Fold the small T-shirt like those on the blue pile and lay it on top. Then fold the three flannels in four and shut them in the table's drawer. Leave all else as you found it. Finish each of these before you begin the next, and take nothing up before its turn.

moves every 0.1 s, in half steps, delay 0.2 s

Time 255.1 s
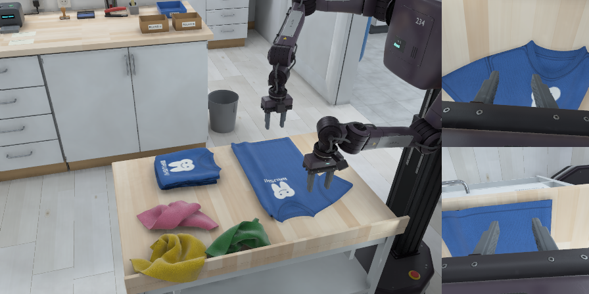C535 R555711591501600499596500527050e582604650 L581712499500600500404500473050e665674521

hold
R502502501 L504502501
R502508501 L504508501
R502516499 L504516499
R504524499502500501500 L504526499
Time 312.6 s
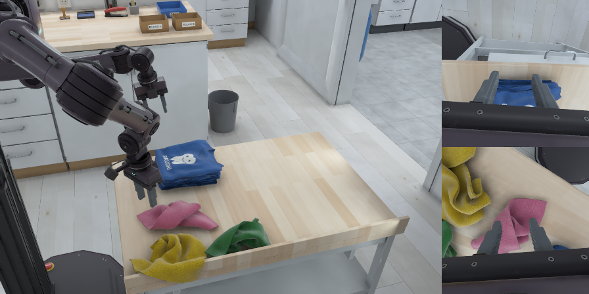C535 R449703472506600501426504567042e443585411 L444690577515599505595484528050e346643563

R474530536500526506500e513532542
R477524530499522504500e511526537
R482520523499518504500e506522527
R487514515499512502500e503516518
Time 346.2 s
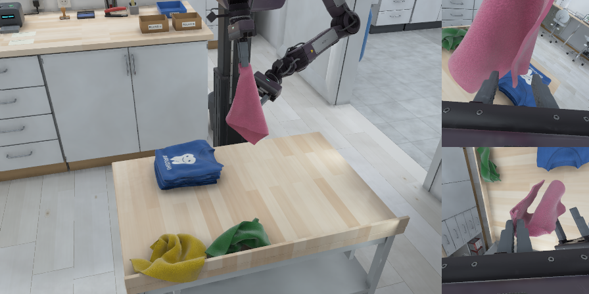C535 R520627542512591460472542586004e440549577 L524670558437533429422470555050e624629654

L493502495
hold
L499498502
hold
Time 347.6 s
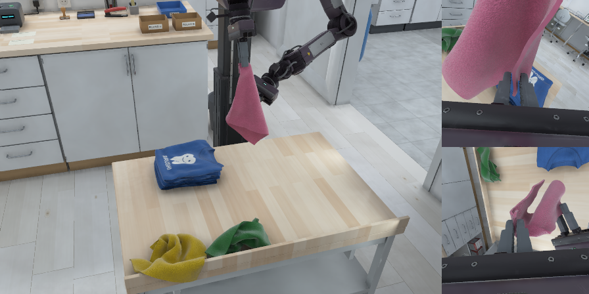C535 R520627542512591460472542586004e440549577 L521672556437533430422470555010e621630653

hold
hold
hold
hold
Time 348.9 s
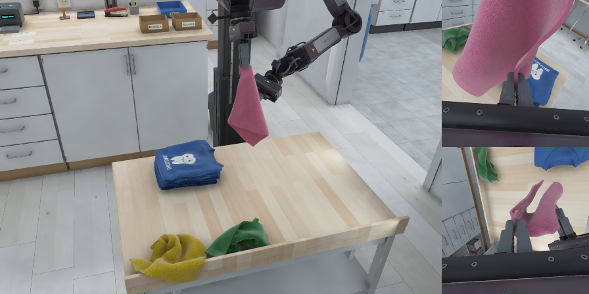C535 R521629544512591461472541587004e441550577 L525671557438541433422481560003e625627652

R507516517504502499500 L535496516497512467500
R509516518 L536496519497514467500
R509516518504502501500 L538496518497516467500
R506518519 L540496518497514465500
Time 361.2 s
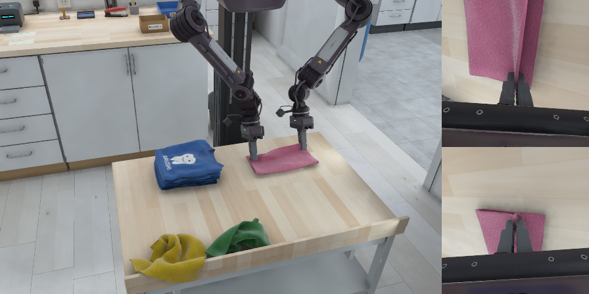C535 R534726556512591459475542587004e474604573 L583726575512591460475542587003e625608626

R499494502 L501494503
R499494502 L499494502
R499494502 L499494502
R499494502 L499494502
R499494502 L499494502
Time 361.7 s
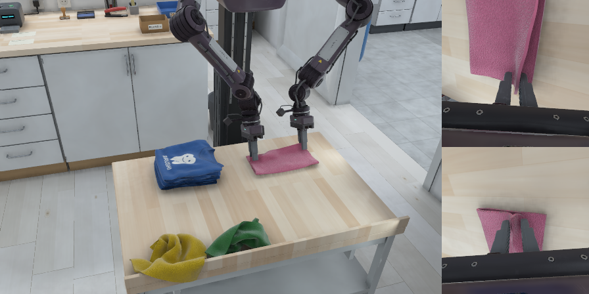C535 R534725556512591460475542587023e474604573 L583725575512591460474542587018e626607626

R499496502
hold
hold
R499494504 L499494504
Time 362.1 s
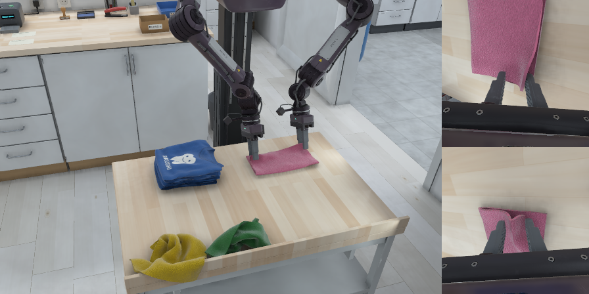C535 R534724556512591459475542587030e474603573 L583724575512591460474542587030e626607626

R497490508502500501500 L497488508501498503500
R494482511506500502500 L495480509503496503500
R493476514508500503500 L494474513503496503500
R493472514508500503500 L493470514505496504500
R491470514506500502500 L493470514507494505500
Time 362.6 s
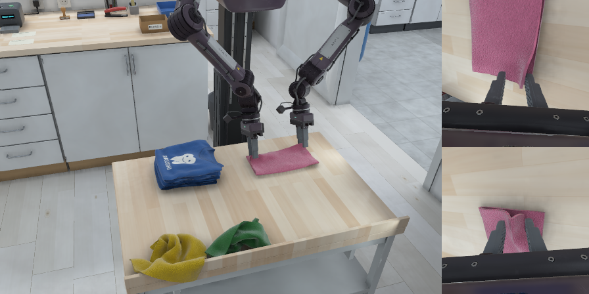C535 R533722557511591461474540588030e472602572 L582722576512591461473540587030e628606627

R492468512506500502500 L493470508504492506500
R491470507506500502520 L493472508504492506520
R490470503504500501500e490478492 L494474504507490505500
R491470501 L494476500507488505500
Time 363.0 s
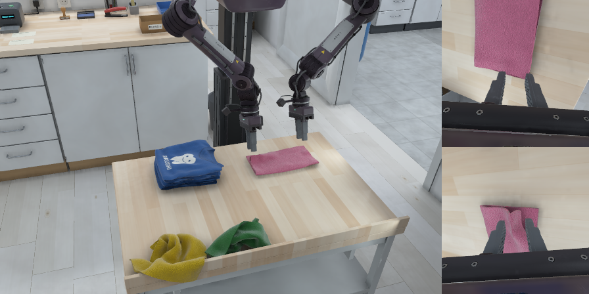C535 R532715560510594466474535590030e467598571 L581715579510593465467536587030e632603629

R488468498502500501500 L490476499504486506500
R482466496504500501500 L491476497504484508500
R479464495 L489476494506480508500
R474462495502500501500 L488474492506476508500
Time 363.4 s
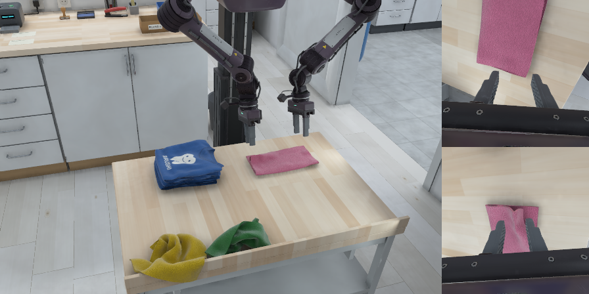C535 R530710560509594468473533590038e465594570 L579711578509595470458531585050e632603629

R472460495502500501500 L486474491506474508500
R470460494502500501500 L487474489506472508500
R469460491502500501500e468468502 L486474487505470510500
R465458490504500501500e467466503 L486474487505468510500
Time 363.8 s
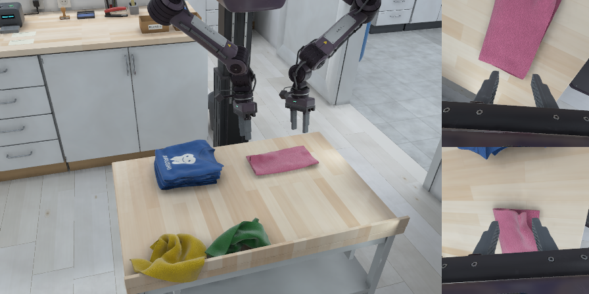C535 R524700558509595470473531591050e455587570 L577705576507597476440523576050e630604628

R463456489e461468508 L486474487506468508500
R463458491e458470511 L484474486506466508500
R461458491502500501500 L482474483506464508500
R459458490 L482476483506464508500
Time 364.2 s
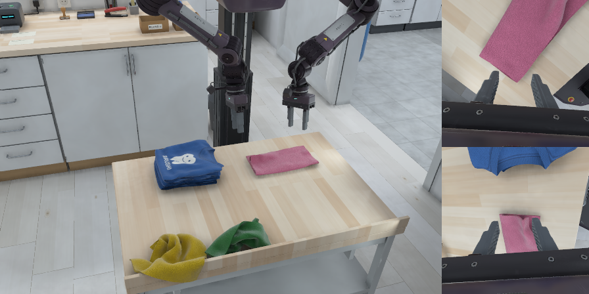C535 R517692556509596472473530592050e449581571 L574700573505598481424517563050e628605626

R462458489 L484476484506464508500
R461458491502500501500 L484476484506464506500
R463458491 L484476484506466506500
R463460489501500503500 L484478484506466506500e474490476
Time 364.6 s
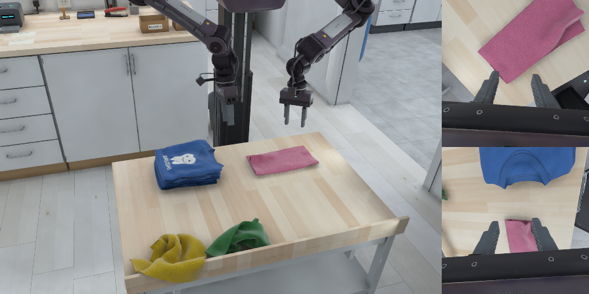C535 R507682553509596473473528592050e436574577 L569694568503599487407508537050e622606622

R463462489 L486478485505466504500e476480473
R465464490502500501500 L486478485505468504500e476474471
R467466493 L488480485505468504500e476474473
R467466493 L489482488505470504500e478472473
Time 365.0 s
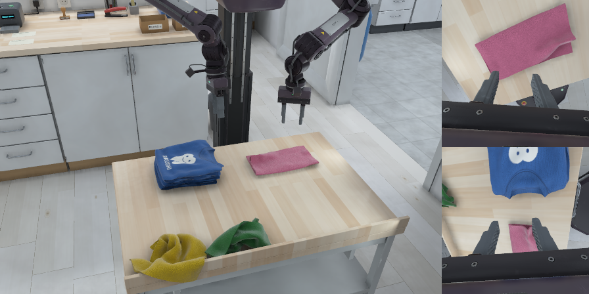C535 R498674550508596474473527592050e428570583 L566689564502600492401503512050e617602617

R470470494 L489484488505472504500e477474475
R475472493 L489484488504474501500e477478479
R477474494 L491486490504478501500e477476479
R479478495502500501500 L492488493504482501500e481476483
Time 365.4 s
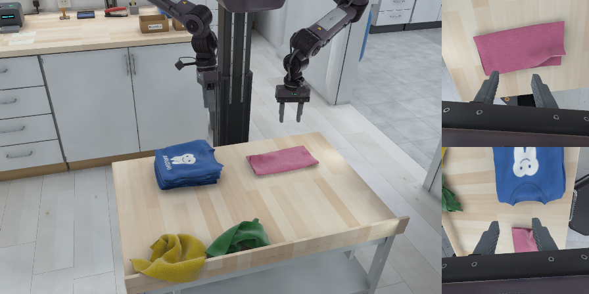C535 R492668548508596474473527592050e423568588 L563686561501600496400500491050e614598613

R482482496 L496490494502484501500e484482486
R486486497 L495490496502486501500e488486492
R491490501 L498494499502492501500e488488492
R496492501 L500496500500496500500e490488492
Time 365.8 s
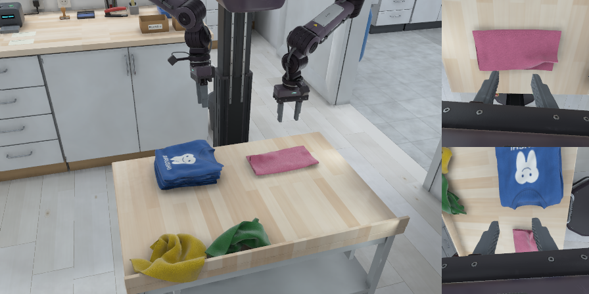C535 R487663546508597475473526593050e419568592 L561684559500600499403500477050e611593610

hold
hold
L501498503
hold
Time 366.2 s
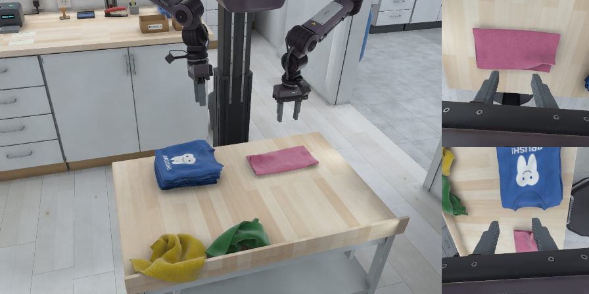C535 R486662546508597475473526593050e418567594 L561683558500600500404500472050e610591609

R501498504
hold
R501502503 L501502503
R501512503e505512493 L501512503e494514498
R501526503e505528493 L501528504e494530498
R501540503e505538493 L501540504e494540498
R501550503e507542492 L501550503e492546499
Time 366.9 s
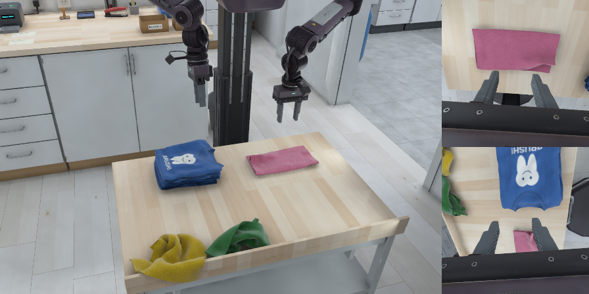C535 R486664546508597475473526593050e418570594 L561685558500600499404500472050e610594609

R501544503e505542493 L501546503e492544499
R501534504e504538495 L501536503e494538498
R501534504e503538497 L501534503e497538497
R502540505e504544495 L502538505e496542499
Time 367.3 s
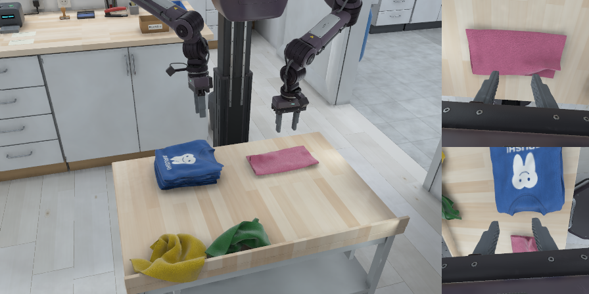C535 R486673546508597476473526593050e419577593 L561695558500600500404500472050e609602609

R501538503e504542495 L502538505e496540499
R501536503e504538495 L501538503e494538498
R501536503e504538495 L501538503e494538498
R501534503e504538495 L501532503e496538499
